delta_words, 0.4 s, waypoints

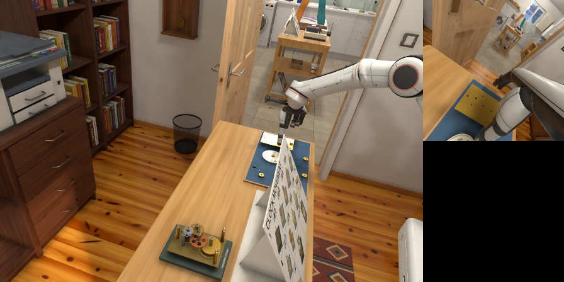R 398 660 1149, 1 100 1, 31 -1 95, 136, tips 21 -16 175, 34 149 177, 9 149 178, -14 57 94, -31 56 85. Base. Camera 1537, 6 54 84, 99 -10 0

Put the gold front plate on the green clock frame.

R left 2 down 35 away 3 tipaway 0 close 18t500513502i500485501m500487500r500500500l500500500 B500500500
